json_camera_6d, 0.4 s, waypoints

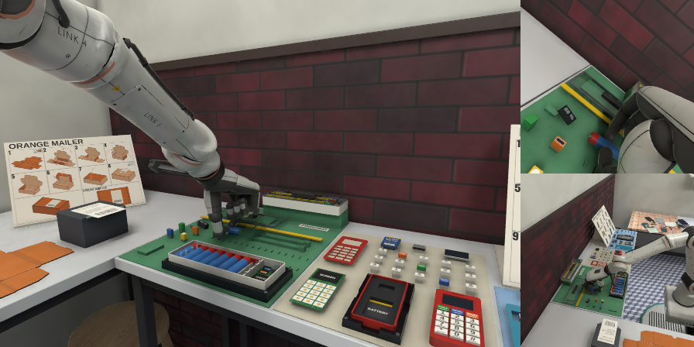R -75 148 815, 8 95 29, 44 -30 85, 2, tips 24 50 154, 25 83 157, 9 61 94, -14 58 84, -30 58 76. Base. Camera 309, -3 -98 -20
{"arm": {"position": [-0.075, 0.148, 0.815], "rotation": [-0.895, -0.062, 0.441, 0.438, -0.298, 0.848], "gripper": 0.002, "thumb": [0.024, 0.050, 0.154], "index": [0.025, 0.083, 0.157], "middle": [0.009, 0.061, 0.094], "ring": [-0.014, 0.058, 0.084], "little": [-0.030, 0.058, 0.076]}, "base": [0.000, 0.000, 0.000]}

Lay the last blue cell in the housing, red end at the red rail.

{"arm": {"position": [-0.071, 0.113, 0.787], "rotation": [-0.818, -0.104, 0.566, 0.570, -0.277, 0.774], "gripper": 0.000, "thumb": [0.025, 0.056, 0.151], "index": [0.026, 0.077, 0.154], "middle": [0.009, 0.064, 0.090], "ring": [-0.015, 0.061, 0.080], "little": [-0.031, 0.059, 0.072]}, "base": [0.000, 0.000, 0.000]}
